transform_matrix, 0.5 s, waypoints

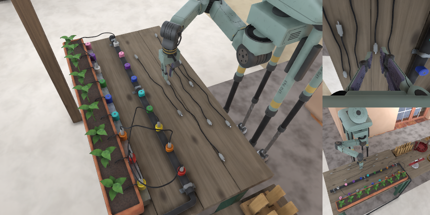R 555 -172 63, 1 -4 -100, 100 2 1, 20. Base. Camera 932 580 841, -26 -57 -78, -91 41 0
matrix: -0.021 1.000 0.006 0.555 0.999 0.021 -0.044 -0.172 -0.044 0.005 -0.999 0.063; gripper: 0.020
base: 0.000 0.000 0.000

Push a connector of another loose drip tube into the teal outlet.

matrix: -0.021 1.000 0.001 0.553 0.999 0.021 -0.040 -0.163 -0.040 0.000 -0.999 0.051
base: 0.000 -0.001 0.000
